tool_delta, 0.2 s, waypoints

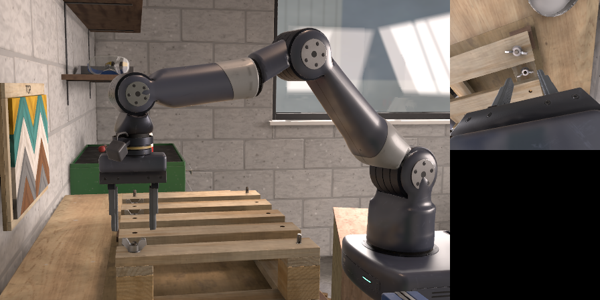R -157 238 866, 0 100 0, -99 0 -17, 53. Base. Camera 403, 0 13 99, 100 -1 0

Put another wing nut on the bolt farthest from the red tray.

R500502526500500497500 B500500500
